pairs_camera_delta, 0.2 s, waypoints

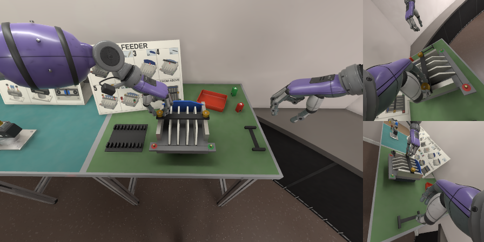R 311 -20 416, 0 65 76, -76 -50 42, 35, tips 15 21 125, 24 72 125, 6 72 125, -10 40 66. L -77 -32 489, 0 64 77, -99 13 -11, 16, tips 17 -30 124, 23 -62 125, 5 -60 124, -10 -41 59. Base. Head 0 50. Camera 502, 0 -64 -76

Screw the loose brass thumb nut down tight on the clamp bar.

R: position x=+0 y=+0 z=+0 grip=+1 thumb thumb_x=+0 thumb_y=+0 thumb_z=+0 ring ring_x=+0 ring_y=+0 ring_z=+0 | L: position x=-1 y=+0 z=+0 rotation rx=+0.0 ry=+6.4 rz=+7.6 grip=-15 thumb thumb_x=+0 thumb_y=-25 thumb_z=-10 index index_x=-2 index_y=+15 index_z=-5 middle middle_x=+1 middle_y=+10 middle_z=-5 ring ring_x=+0 ring_y=+0 ring_z=-1 | base forward=+0 left=+0 turn_left=+0.0
